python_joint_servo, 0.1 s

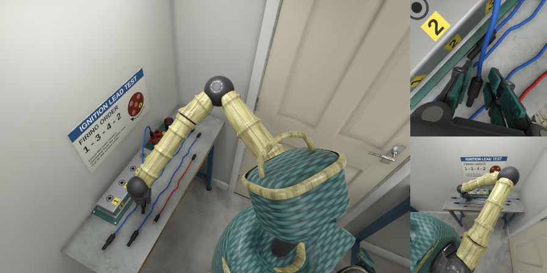R joints 111 6 59 112 84 65 -38, 610 143 46, 28 -9 -96, -57 -82 -9, 31. Torso joints 669. Base. Camera 32 272 1129, 49 -42 -76, -62 -78 3
arm.servo_j([1.935, 0.098, 1.026, 1.960, 1.463, 1.127, -0.670])
arm.gripper.move(0.031)
torso.move(0.669)
base.move(0.000, 0.000, 0.000)

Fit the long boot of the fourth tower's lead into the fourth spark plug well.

arm.servo_j([1.931, 0.097, 1.021, 1.958, 1.456, 1.124, -0.668])
